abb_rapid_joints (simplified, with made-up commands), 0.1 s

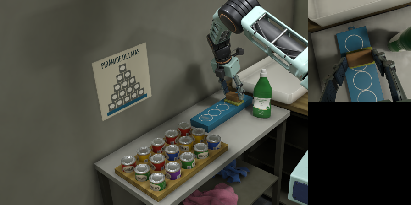R joints 5 58 -38 80 18 43 59, 536 -374 80, -4 -35 -94, -99 12 0, 63. Torso joints 329. Camera -126 871 795, 59 -66 -47, -78 -62 -9
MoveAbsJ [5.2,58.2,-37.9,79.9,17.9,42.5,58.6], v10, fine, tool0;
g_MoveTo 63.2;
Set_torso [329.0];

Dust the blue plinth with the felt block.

MoveAbsJ [-0.3,57.0,-38.3,83.7,18.2,42.0,62.4], v300, fine, tool0;
g_MoveTo 50.5;
